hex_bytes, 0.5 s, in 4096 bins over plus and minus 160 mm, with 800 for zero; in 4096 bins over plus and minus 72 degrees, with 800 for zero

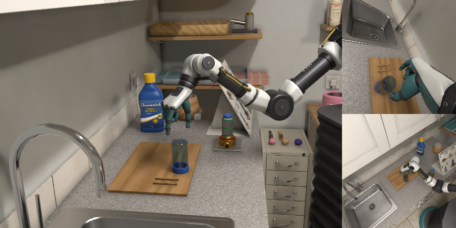R 7 433 1230, 0 100 0, -76 0 -65, 50, tips 15 2 125, 16 91 126, 7 43 74, -10 40 66, -21 39 59. Base. Camera 603, -1 30 95, 100 4 0

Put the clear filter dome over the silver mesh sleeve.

81F7E3A1580080080079D800800800800800800800800800800800800800800800800800800
